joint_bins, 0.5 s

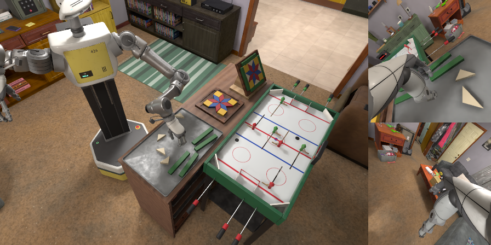R joints 90 115 -54 134 -85 89 -113, 376 -369 437, -1 0 -100, 91 -42 0, 104, tips 9 -10 133, 25 112 135, 7 113 135, -11 113 131. L joints 35 44 -41 112 24 -95 74, 646 268 107, -5 -1 -100, -92 -38 5, 41, tips 14 -22 134, 25 -79 135, 7 -80 135, -11 -43 71. Torso joints 746. Base. Camera 1293 -21 1129, -56 30 -77, 46 89 0

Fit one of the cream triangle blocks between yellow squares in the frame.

128 128 128 128 128 128 128 255 128 128 128 128 128 128 128 128 128 128 128 128 141 101 99 92 106 162 121 99 128 128 128 128 128 128 128 128 128 128 128 128 128 128 128 128
